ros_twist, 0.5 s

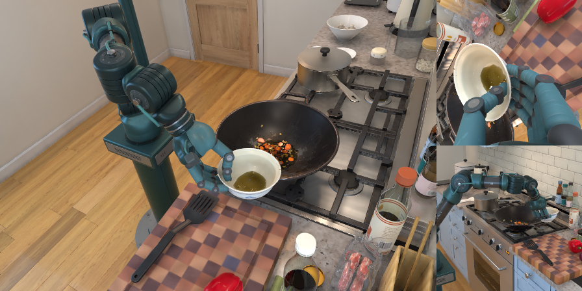R 641 -331 1129, 50 7 -86, -63 -66 -42, 0, tips 0 -8 144, 35 2 144, 12 7 147, -12 7 146, -35 -2 144. Camera 925 -725 1655, -44 61 -66, 86 50 -10

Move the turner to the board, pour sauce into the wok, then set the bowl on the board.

twist: {linear: {x: -0.004, y: -0.102, z: -0.155}, angular: {x: 0.07, y: -0.08, z: -0.35}}
gripper: {position: 0.000}
thumb: {thumb_x: 0.000, thumb_y: 0.000, thumb_z: 0.000}
index: {index_x: 0.000, index_y: 0.000, index_z: 0.000}
middle: {middle_x: 0.000, middle_y: 0.000, middle_z: 0.000}
ring: {ring_x: 0.000, ring_y: 0.000, ring_z: 0.000}
little: {little_x: 0.000, little_y: 0.000, little_z: 0.000}
